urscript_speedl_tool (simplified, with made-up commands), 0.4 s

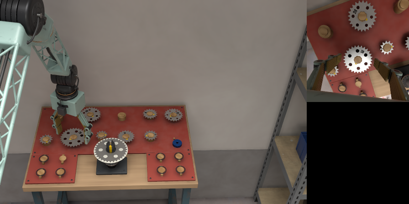R -323 1306 1278, 0 100 0, 92 0 -39, 134. Base. Camera 1343, 2 65 76, 100 -3 0

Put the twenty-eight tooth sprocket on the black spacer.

speedl(in_tool([0.000, 0.001, -0.001, 0.00, 0.00, 0.00]), a=5)
rq_move(103)
set_base([0.000, 0.000, 0.000])
